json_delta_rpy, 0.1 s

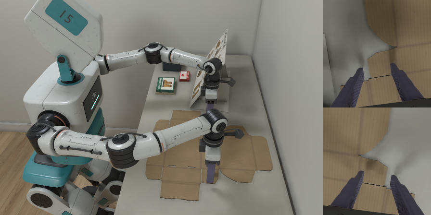R 610 -169 41, 0 7 -100, 0 -100 -7, 60. L 609 155 41, 0 -7 -100, 0 -100 7, 60. Base. Camera 548 -935 893, -11 80 -59, 99 12 -3

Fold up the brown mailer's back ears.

{"right": {"position": {"x": -0.1, "y": -0.2, "z": -0.9}}, "left": {"position": {"x": 0.1, "y": 0.1, "z": -0.8}}}
